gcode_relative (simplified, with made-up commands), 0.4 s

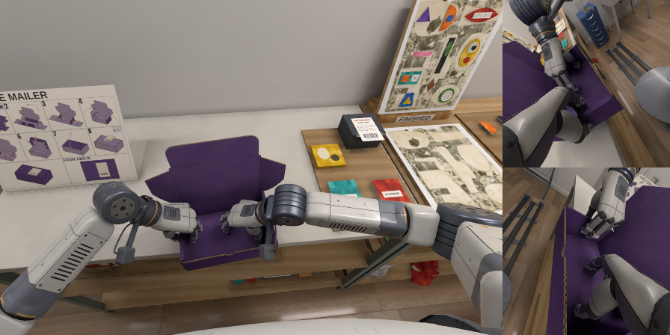R 388 -10 867, 0 0 -100, 41 91 0, 66, tips 15 7 124, 24 88 125, 6 88 125, -10 41 65, -22 39 58. L 379 142 891, 0 7 -100, -10 99 6, 5, tips 15 -34 124, 23 -53 124, 6 -54 123, -10 -43 55, -22 -42 51. Base. Head -6 52. Camera 121 -8 1502, 62 -6 -79, -10 -100 0

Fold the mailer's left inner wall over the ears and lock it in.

T1 G91 G1 X0.0 Y0.0 Z0.0 A0.0 B0.0 C0.0 S66.8
T2 G91 G1 X0.3 Y0.2 Z-3.7 A0.0 B0.0 C0.0 S0.0
T2 M100 (thumb) 1.8 -0.1 0.4
T2 M100 (middle) 0.2 0.8 -0.4
